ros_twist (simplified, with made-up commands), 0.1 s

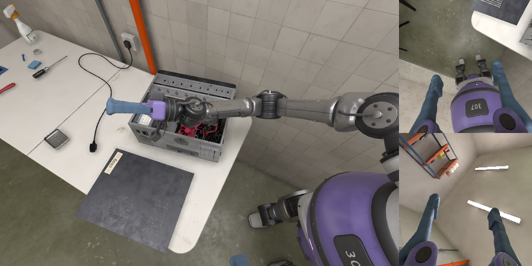R 654 -439 1221, 92 0 39, -27 71 65, 100. L 445 -16 1178, 0 0 -100, 0 -100 0, 100. Camera 506 -115 1571, -10 -50 -86, -98 21 0

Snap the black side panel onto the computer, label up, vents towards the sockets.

right_twist: {linear: {x: 0.086, y: 0.010, z: -0.217}, angular: {x: 2.08, y: 0.15, z: -0.31}}
right_gripper: {position: 0.100}
left_twist: {linear: {x: 0.000, y: 0.000, z: 0.000}, angular: {x: 0.00, y: 0.00, z: 0.00}}
left_gripper: {position: 0.100}
